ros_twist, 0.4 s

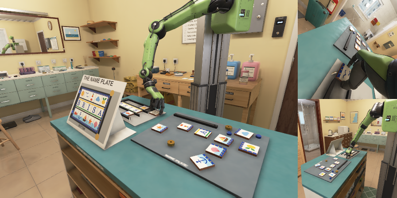R 117 -544 22, 8 -19 -98, 92 39 0, 33, tips 14 15 124, 15 80 125, 7 45 63, -10 43 55. Base. Camera 877 -838 367, -90 30 -32, 33 94 -3

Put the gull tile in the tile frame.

twist: {linear: {x: 0.000, y: 0.000, z: 0.000}, angular: {x: 0.00, y: 0.00, z: 0.00}}
gripper: {position: 0.030}
thumb: {thumb_x: -0.001, thumb_y: -0.021, thumb_z: 0.002}
index: {index_x: -0.002, index_y: 0.021, index_z: 0.002}
middle: {middle_x: 0.000, middle_y: 0.000, middle_z: 0.000}
ring: {ring_x: 0.000, ring_y: 0.000, ring_z: 0.000}
cmd_vel: {linear: {x: 0.000, y: 0.000}, angular: {z: 0.000}}
